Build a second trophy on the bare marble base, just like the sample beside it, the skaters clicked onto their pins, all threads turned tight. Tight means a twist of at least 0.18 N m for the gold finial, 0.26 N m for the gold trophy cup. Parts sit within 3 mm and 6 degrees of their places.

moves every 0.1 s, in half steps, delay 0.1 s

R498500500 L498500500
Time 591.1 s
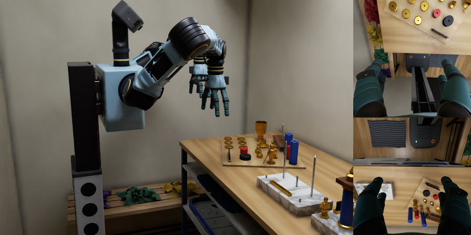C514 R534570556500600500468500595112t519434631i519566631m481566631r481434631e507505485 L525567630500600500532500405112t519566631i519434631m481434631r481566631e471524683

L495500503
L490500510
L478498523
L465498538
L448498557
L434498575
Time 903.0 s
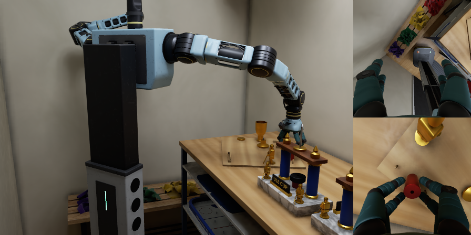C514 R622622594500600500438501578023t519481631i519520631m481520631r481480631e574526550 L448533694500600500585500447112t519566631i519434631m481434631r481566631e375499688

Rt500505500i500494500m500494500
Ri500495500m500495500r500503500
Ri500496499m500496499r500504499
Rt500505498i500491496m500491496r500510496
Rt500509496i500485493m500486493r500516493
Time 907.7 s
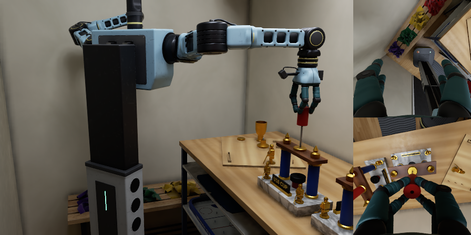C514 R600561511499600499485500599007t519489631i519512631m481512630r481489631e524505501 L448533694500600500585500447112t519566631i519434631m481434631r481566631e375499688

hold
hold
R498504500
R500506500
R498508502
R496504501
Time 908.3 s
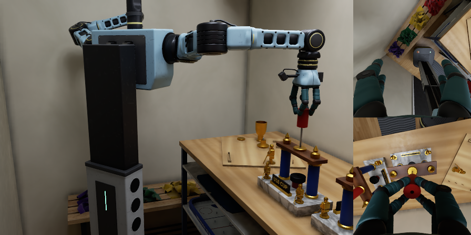C514 R600562511500600500485500599007t519489631i519512631m481512630r481489631e525505501 L448533694500600500585500447112t519566631i519434631m481434631r481566631e375499688

hold
R495502497
R497504496
R499504496
hold
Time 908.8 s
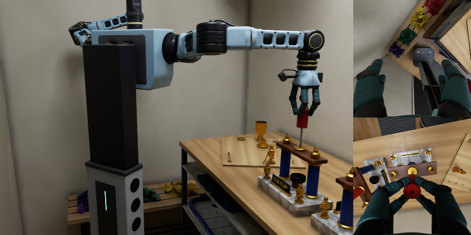C514 R600563510500600500485500599007t519489631i519512631m481512630r481489631e524506501 L448533694500600500585500447112t519566631i519434631m481434631r481566631e375499688

R500502502
R498508502
R496518503
R496536501e500516498
R498552498
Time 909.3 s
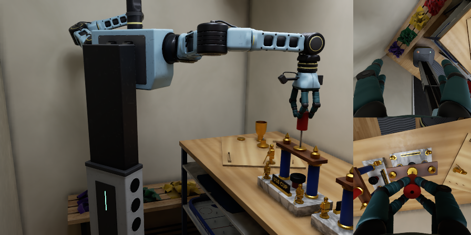C514 R600566511500600500485500599007t519489631i519512631m481512630r481489631e525506501 L448533694500600500585500447112t519566631i519434631m481434631r481566631e375499688

R498564498
R498566498
R498558500
R496544501
R496526501
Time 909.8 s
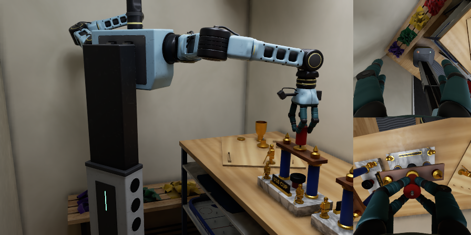C514 R600579511499600500485500599007t519489631i519512631m481512630r481489631e526510501 L448533694500600500585500447112t519566631i519434631m481434631r481566631e375499688

hold
hold
hold
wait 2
Rt500497500i500501500m500502500r500498500
Rt500493500i500506500m500506500r500493500
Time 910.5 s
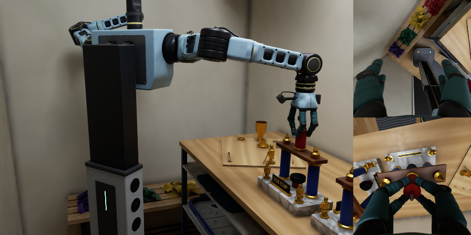C514 R600580511500600499485500599007t519489631i519512631m481512630r481489631e526510501 L448533694500600500585500447112t519566631i519434631m481434631r481566631e375499688

Rt500490501i500508500m500509501r500490500
Rt499491500i500509500m500508501r500491500
Rm500506501r500493500
Rt500498500i500503500m500503500r500497500
Rm500501500r500499500
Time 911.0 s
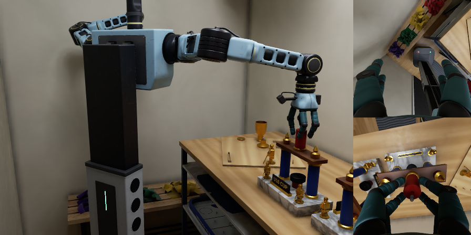C514 R600580511500600500485500599027t518479631i519522631m481521631r481478631e526510501 L448533694500600500585500447112t519566631i519434631m481434631r481566631e375499688

R498496498
R498482498
R498466500e496498499
R497444513500498500500
R494434530500494500500t500495500i500505500m500505500r500496500
R492446559500488500500
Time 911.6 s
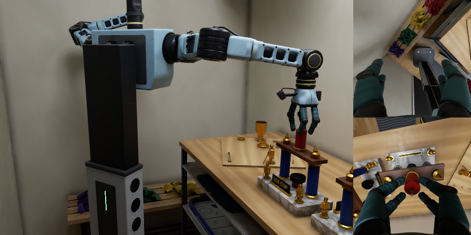C514 R600574511500600500485500599027t519479631i519522631m481521631r481478631e525509501 L448533694500600500585500447112t519566631i519434631m481434631r481566631e375499688

R487466588500480500500i500504500r500496500
R484486622500472500500e517498505
R481494645500468500500e530502508
R479500657500464502500e548504515
R478500664502464502500e564506522
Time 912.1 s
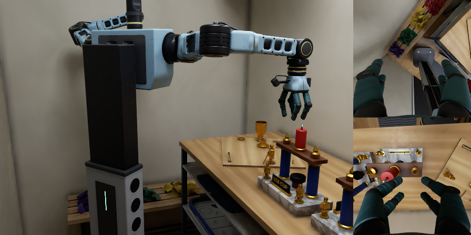C514 R597569533500600499469501595036t519474631i519526631m481526631r481474631e529507502 L448533694500600500585500447112t519566631i519434631m481434631r481566631e375499688

R479500666502462502500e575506530
R479498668502462500500e585510538
R477500666502462500500e594510550
R477500666502462500500e601514563
R477500666502462500500e603516575
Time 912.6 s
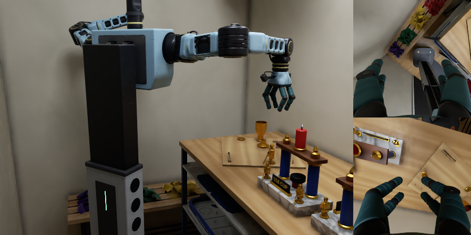C514 R594569567500600498445501583036t519474631i519526631m481526631r481474631e547509511 L448533694500600500585500447112t519566631i519434631m481434631r481566631e375499688

R477500666502462500500e604520589
R477500668502462500500
R477502666502462502500
R477516668502462502500
R477536666502462502500
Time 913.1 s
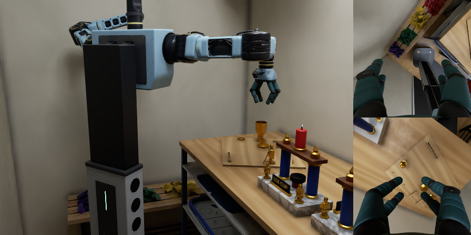C514 R590569602500600498424501565036t519474631i519526631m481526631r481474631e568513532 L448533694500600500585500447112t519566631i519434631m481434631r481566631e375499688

R477566668504462499500
R477590668504464499500
R477610666504464499500e528548666
R476620664502464500500e509548665
R479622659504462497500
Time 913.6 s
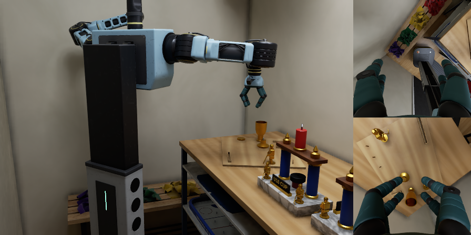C514 R586585636499600499410499543036t519474631i519526631m481526631r481474631e577523565 L448533694500600500585500447112t519566631i519434631m481434631r481566631e375499688

R480622651504464497500
R483622628504470497500
R485622599504478497500
R490618563503486495500
R495612534504492497500
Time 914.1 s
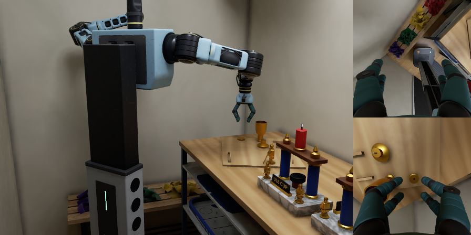C514 R582610664499600499403499523036t519474631i519526631m481526631r481474631e569534593 L448533695500600500585500447112t519566631i519434631m481434631r481566631e375499688

R498590513
R502566502502498498500
R502536498
R502516498
hold
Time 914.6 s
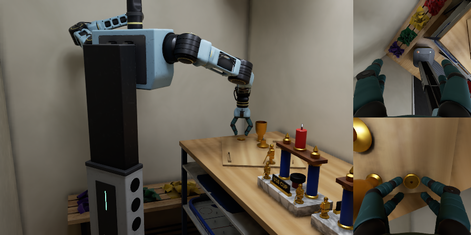C514 R582626667499600499402500520036t519474631i519526631m481526631r481474631e564540599 L448533694500600500585500447112t519566631i519434631m481434631r481566631e375499688

hold
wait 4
R501500496
hold
hold
hold
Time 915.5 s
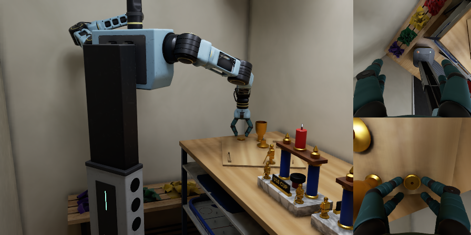C514 R582626667500600499402500520036t519474631i519526631m481526631r481474631e564541599 L448533694500600500585500447112t519566631i519434631m481434631r481566631e375499688

R499502496
R497508496502500500500
R497518496
R497524496
R499524496
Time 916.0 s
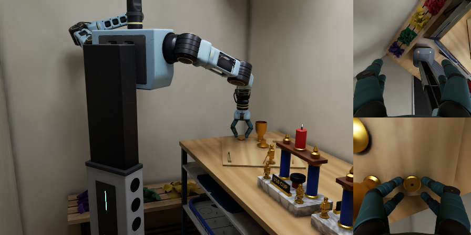C514 R582629667500600500402500520036t519474631i519526631m481526631r481474631e563542599 L448533694500600500585500447112t519566631i519434631m481434631r481566631e375499688

R500520498
hold
R498504498
hold
Rt500505500i500495500m500495500r500505500
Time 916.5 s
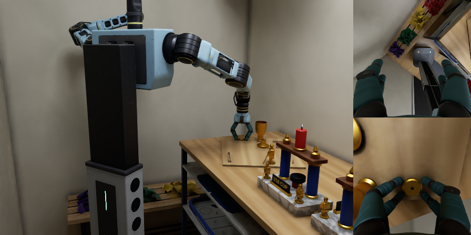C514 R582632667500600500402500520036t519474631i519526631m481526631r481474631e562543600 L448533695500600500585500447112t519566631i519434631m481434631r481566631e375499688

hold
Rt500505500i500495500m500495500
Rt500501500i500499500m500499500r500501500
Rt500504498i500493498m500493498r500506498
Rt500509497i500487496m500487496r500512496
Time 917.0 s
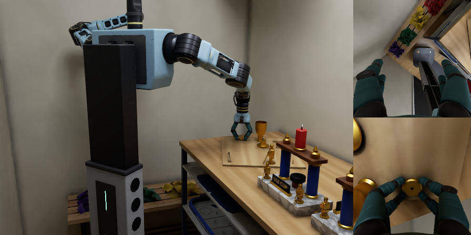C514 R582632667500600500402500520026t519479631i519521631m481522631r481479631e562543600 L448533695500600500585500447112t519566631i519434631m481434631r481566631e375499688

Rt500511496i500483494m500483494r500517494
Ri500486495
Rm500488496
Rt499506498m500489496
hold
hold
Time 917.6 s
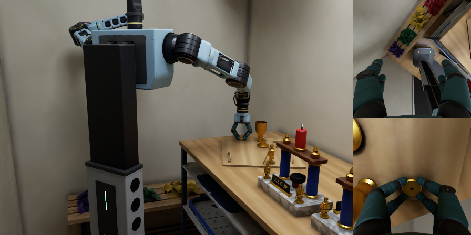C514 R582632667500600500402500520017t519483629i519517630m481516630r481482630e562543600 L448533694500600500585500447112t519566631i519434631m481434631r481566631e375499688

R500482498
R500462498
R499432496
R498408490500502500500
R502400471500506500500
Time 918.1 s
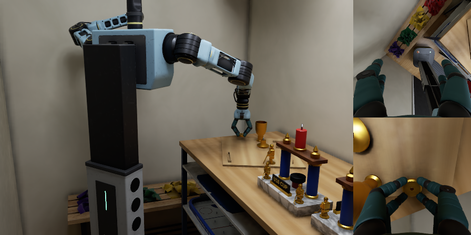C514 R582623667500600500402500520017t519483629i519517630m481516630r481483630e566539596 L448533695500600500585500447112t519566631i519434631m481434631r481566631e375499688

R505406446500510500500
R510422410500516500500
R514432379498522502500
R517440354498528502500
R518442339498530502500
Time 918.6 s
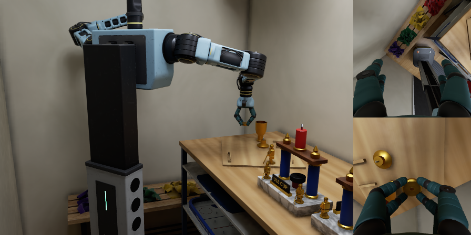C514 R584606649501600501405500532017t519483629i519517630m481516630r481483630e575530575 L448533695500600500585500447112t519566631i519434631m481434631r481566631e375499688

R517444331498532500500
R518444329498532500500
R518442329498532502500
R518442329498532502500
R518442329498532502500
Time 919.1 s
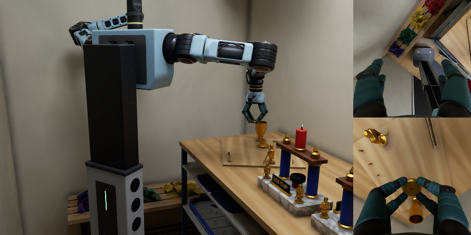C514 R588595614501600501415500552017t519483629i519517630m481516630r481483630e572519542 L448533694500600500585500447112t519566631i519434631m481434631r481566631e375499688

R518442329498534500500
R518442329498534500500e412446379
R516442329498534502500e400454388
R516444329498532502500e395460403
R516444329498532502500e389464415
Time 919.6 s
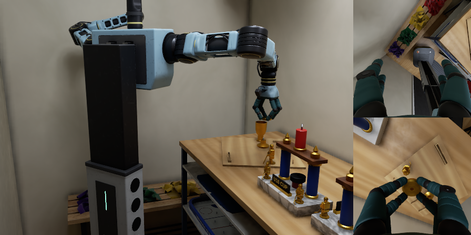C514 R592583580501600501430500571017t519484629i519517630m481516630r481483630e554507516 L448533694500600500585500447112t519566631i519434631m481434631r481566631e375499688

R518442329498532500500e392468432
R520442329498534500500e397476444
R520442327498534500500
R518442327498534500500
R518444329498532500500
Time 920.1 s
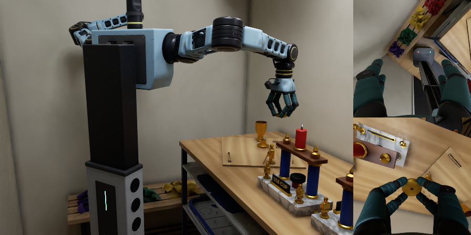C514 R596571545500600501448500585017t519484629i519517630m481516630r481483630e533502504 L448533694500600500585500447112t519566631i519434631m481434631r481566631e375499688

R517448333498532500500e444490485
R516462348498528500500e461498490
R514478369498526500500
R510500400498518498500
R506514431498512498500
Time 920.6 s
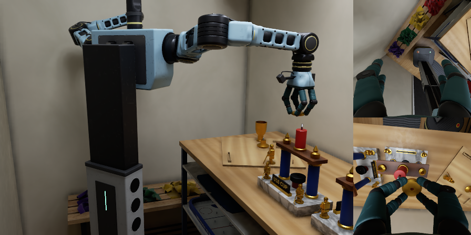C514 R600564515500600501466499594017t519484629i519517630m481516630r481483630e525501502 L448533694500600500585500447112t519566631i519434631m481434631r481566631e375499688

R503516463498506498500
hold
hold
R498498498
hold
hold
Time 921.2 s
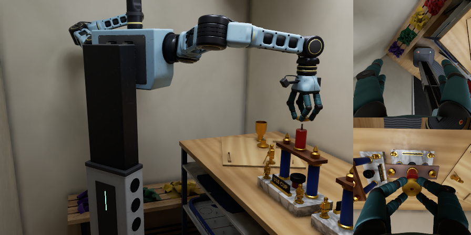C514 R600567510500600500468500595017t519484629i519517630m481516630r481483630e525501502 L448533694500600500585500447112t519566631i519434631m481434631r481566631e375499688

hold
hold
R496500501
hold
hold
R496498501
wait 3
R498504500
R498508498502502500500
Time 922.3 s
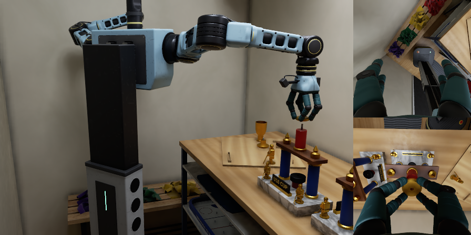C514 R600567511500600500468501595017t519484629i519517630m481516630r481483630e524501502 L448533694500600500585500447112t519566631i519434631m481434631r481566631e375499688

R498516498
R498520498
R500520498
R500514500
R498508500
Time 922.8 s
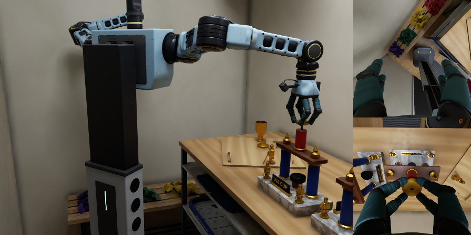C514 R600570511500600501469500595017t519484629i519517630m481516630r481483630e525502502 L448533694500600500585500447112t519566631i519434631m481434631r481566631e375499688

hold
hold
hold
R498504498t499505499i501487495m501490497r501514495
R500508498
R498508498
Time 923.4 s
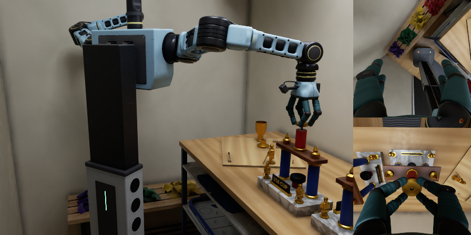C514 R600572511500600500469500595017t519484629i519516630m481516630r481483630e525502502 L448533694500600500585500447112t519566631i519434631m481434631r481566631e375499688

hold
Rt499504499i501489496m501492497r501512496
R496500499t499503499i501490496m501493497r501511496
R495500497i501491497m501494498r501510497
R497500496t499502500i501492497m501494498r501509497
R500500498i501492497m501495498r501509497
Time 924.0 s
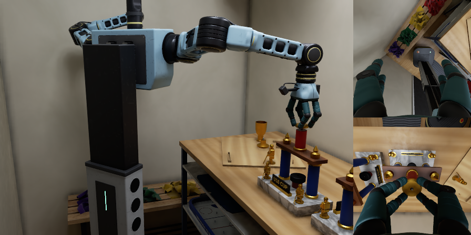C514 R600572510501600500469500595017t519483630i519517630m481516630r481483630e525503502 L448533694500600500585500447112t519566631i519434631m481434631r481566631e375499688

R500502500i501492497m501495498
R498504500i501493497r501508497
R498508500t499501499i501494498m501497499r501507497
R496510499t499501500i501495499m501498500r501506498
R498510498t499500500i501496499m501499500r501505498
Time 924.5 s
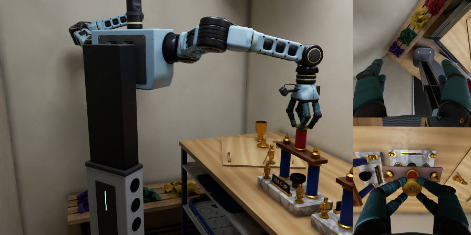C514 R600574510500600500469500595018t519483630i519517630m481517630r481483630e525503502 L448533694500600500585500447112t519566631i519434631m481434631r481566631e375499688

Rt500502499i501493497m501495499r501508497
R498502500t500503499i501492497m501494498r501509497
Ri501493497m501494498r501508497
Ri501491497m501493498r501509497
Rt499504499i501490496m501493498r501511496
Rm501492498
Rt500502499i500495498m500496499r500505498
Rt501500500i500501500m500501500r500499500
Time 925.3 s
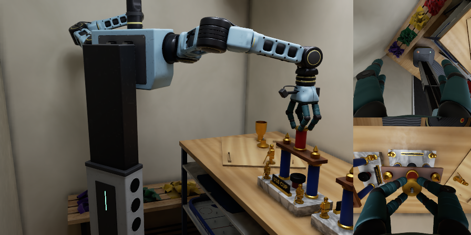C514 R600575510500600500469500595018t519483630i519517630m481517630r481483630e525503502 L448533694500600500585500447112t519566631i519434631m481434631r481566631e375499688

Rt500498500i500502500m500502500r500498500
Rt500495500i500504500m500505500r500496500
R498500498i500504500
Rr500497500
Rt500498500m500503500
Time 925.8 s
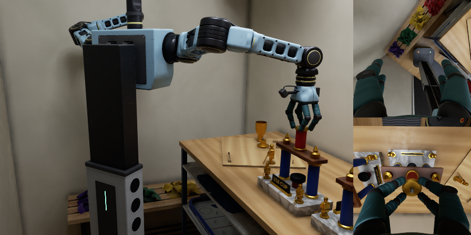C514 R600575510500600500469500595025t519479630i519520630m481520630r481479630e525503502 L448533694500600500585500447112t519566631i519434631m481434631r481566631e375499688

Rt499498501i500502501m500503501r500498501
R498490502t499498501i500503501r500498501e502504500
R497476507m500502501r500498501e496502499
R498462521500496500500t500499500
R498456541500492500500t500499500m500501500r500499500
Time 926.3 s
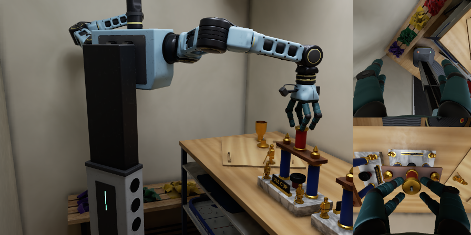C514 R600572511500600500469500595032t518476631i519524631m481524631r481476631e525503502 L448533694500600500585500447112t519566631i519434631m481434631r481566631e375499688

R500460571500484500500t500488500i500512500m500512500r500487500
R501476604500478500500t500485500i500515500m500515500r500485500
R502488632500474500500e539496512
R504498648500470502500t500494500e555502517
R506498658500468502500i500503500e568510523
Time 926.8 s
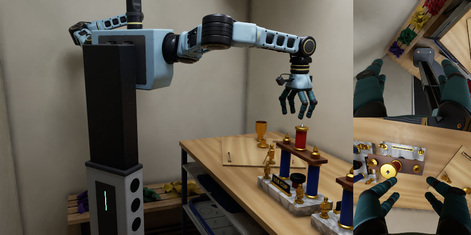C514 R601567533500600500455501589060t518461631i519538631m481538631r481462631e531501504 L448533694500600500585500447112t519566631i519434631m481434631r481566631e375499688

R504500660502468502500e578512531
R503500663502468500500e583516538
R502500661502468500500e592520551
R502498661502468500500e594524558
R502498661502468500500e596530570
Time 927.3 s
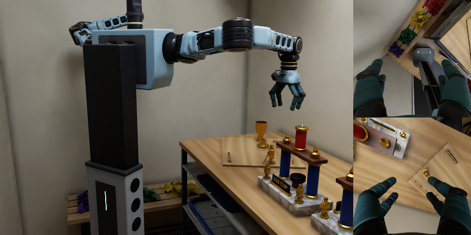C514 R602567566500600499435500576061t518461631i519539631m481539631r481461631e549504512 L448533694500600500585500447112t519566631i519434631m481434631r481566631e375499688

R502498661502468500500
R502498661502468500500
R502500661502468500500
R502500661502468500500
R502510661502468498500
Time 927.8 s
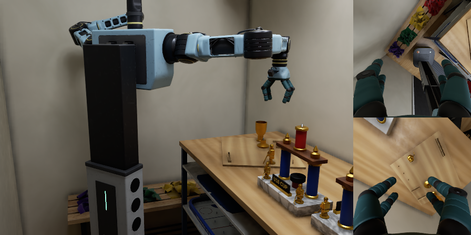C514 R604567600499600500420500559061t518461631i519539631m481539631r481461631e568512532 L448533694500600500585500447112t519566631i519434631m481434631r481566631e375499688

R502526661502468498500
R504554660502468498500
R504580660502468500500
R504602658502468500500e514550656
R504612658502468498500
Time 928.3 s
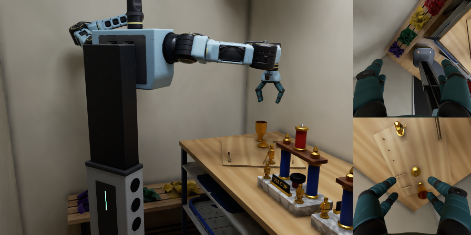C514 R605579634498600499408499539061t518461631i519539631m481539631r481461631e577523563 L448533694500600500585500447112t519566631i519434631m481434631r481566631e375499688

R503614646501470496500
R504612630501472496500
R502596600501478496500
R502574569503484495500
R502546538
